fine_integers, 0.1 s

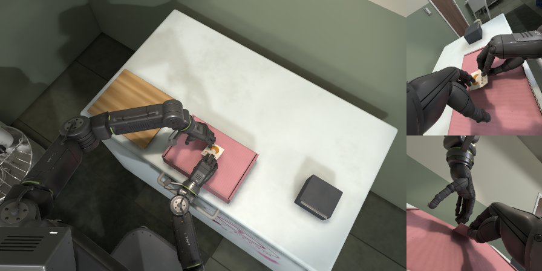R 549 -26 111, 81 10 -57, 58 -15 80, 0, tips 13 34 104, 17 42 105, 4 45 105, -10 40 102, -23 42 92. L 569 29 118, -12 3 -99, -50 86 9, 70, tips 13 2 105, 18 -81 106, 3 -80 105, -11 -81 102, -23 -80 90. Base. Camera 256 -202 1183, 31 21 -93, 56 -83 0
54876,-2647,11075,17766,16101,10230,0,1303,3420,10397,1740,4204,10534,383,4494,10461,-990,3999,10165,-2314,4183,9216,56862,2856,11845,8023,-29254,-956,7033,1260,232,10478,1754,-8090,10552,285,-8032,10520,-1066,-8066,10222,-2268,-7955,8993,0,0,0

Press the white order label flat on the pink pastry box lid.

54505,-2619,10188,18363,16528,9675,0,1520,4409,10023,1725,3993,10329,396,4254,10297,-988,3981,10156,-2320,4177,9216,56794,1047,10316,8041,-29265,-937,7018,1249,207,10438,1750,-8069,10512,281,-8028,10524,-1062,-8028,10215,-2354,-8111,8960,-5,8,2
